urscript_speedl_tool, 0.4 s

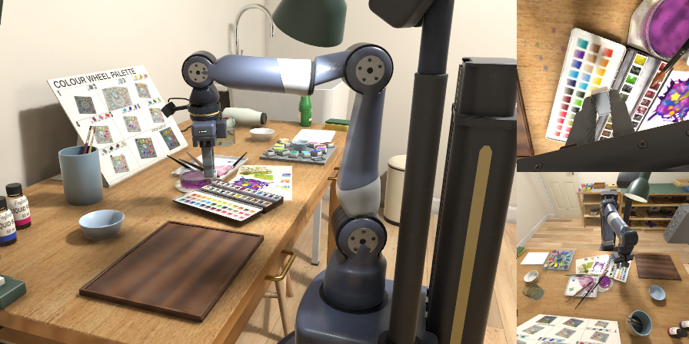R -112 319 970, 3 100 6, -1 -6 100, 19. Base. Camera 402, 0 32 95, 100 1 0

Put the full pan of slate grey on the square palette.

speedl(in_tool([-0.102, 0.216, 0.020, -0.03, 0.00, -0.20]), a=5)
rq_move(232)
set_base([0.000, 0.000, 0.000])
